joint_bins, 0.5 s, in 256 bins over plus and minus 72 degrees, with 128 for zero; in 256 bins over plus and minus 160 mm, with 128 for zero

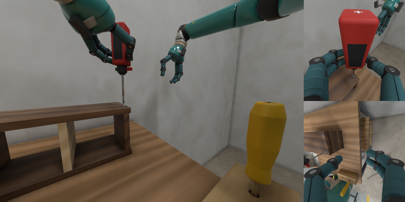R joints 130 91 -102 74 -47 89 -80, 530 -390 261, 2 42 -91, -2 -91 -42, 54, tips 0 -36 145, 12 35 147, -12 35 147. L joints 128 46 -83 124 -142 54 -4, 478 -150 301, 61 -68 -40, -75 -66 -1, 35, tips 0 27 145, 12 -25 145, -12 -25 145. Torso joints 406. Base. Camera 175 -52 215, 82 -56 -14, -57 -83 0

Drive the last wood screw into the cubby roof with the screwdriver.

128 128 128 128 128 128 128 109 128 128 128 128 128 128 128 128 128 127 128 127 128 127 128 129 41 128 128 128 128 128 128 128 128 128 128 128 128 128
